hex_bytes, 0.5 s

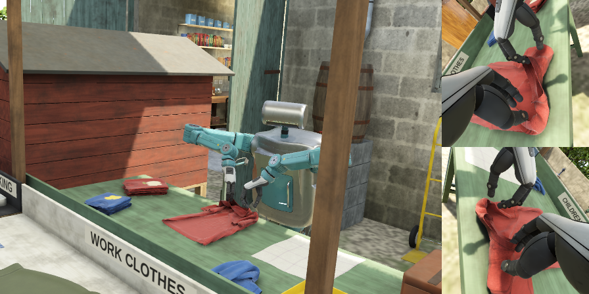R 83 645 1970, 0 100 0, -2 0 -100, 28, tips 15 25 124, 21 68 125, 4 69 125. L 174 643 1878, 0 100 0, 100 0 -2, 18, tips 15 -30 124, 21 -63 126, 4 -63 125. Base. Camera 718, 1 20 98, 100 -6 0

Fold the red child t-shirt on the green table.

67E8B47AB7FA7EF752A9D80080080080181F80180181180465075A7B08048058B2B537FE8548008017A98007FF7A4802800800800
